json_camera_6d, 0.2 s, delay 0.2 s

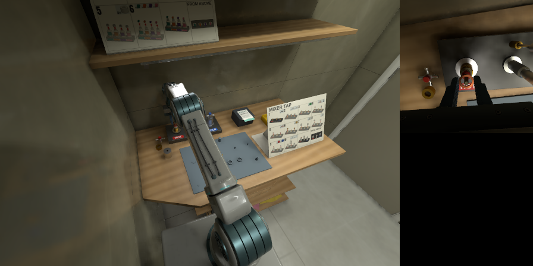R -154 -71 978, 0 70 72, 96 -21 20, 27. Base. Head -17 46. Camera 772, 0 -70 -72
{"arm": {"position": [-0.154, -0.071, 0.978], "rotation": [-0.289, -0.688, 0.666, 0.957, -0.207, 0.201], "gripper": 0.027}, "base": [0.000, 0.000, 0.000], "head": [-0.293, 0.802]}

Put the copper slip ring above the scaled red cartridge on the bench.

{"arm": {"position": [-0.164, -0.042, 0.932], "rotation": [-0.289, -0.687, 0.667, 0.957, -0.208, 0.201], "gripper": 0.024}, "base": [0.000, 0.000, 0.000], "head": [-0.293, 0.802]}
